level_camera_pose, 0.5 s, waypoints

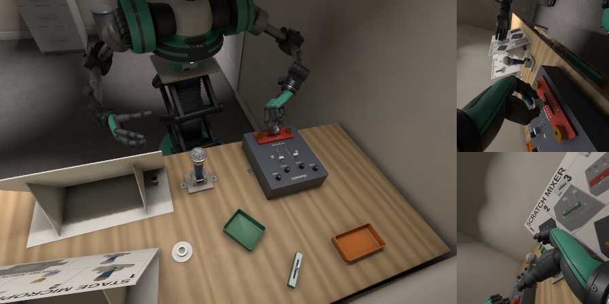R -222 531 551, 99 -16 2, 2 0 -100, 96, tips 15 -12 123, 21 106 124, 4 106 125, -13 107 122, -28 104 102. L 233 619 673, 19 80 -56, 95 0 32, 11, tips 15 -33 124, 24 -60 126, 5 -59 124, -9 -40 59, -21 -40 54. Base. Camera 744, 6 76 65, 100 -8 0
R445633388599484502502500400096t500500500i500500500m500500500r500500500l500500500 L558655418519580444595500532011t500500500i500500500m500500500r500500500l500500500 B500500500

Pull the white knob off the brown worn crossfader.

L546654401519580444595500532000t502480493i498511496m500508497r499499497l500499497
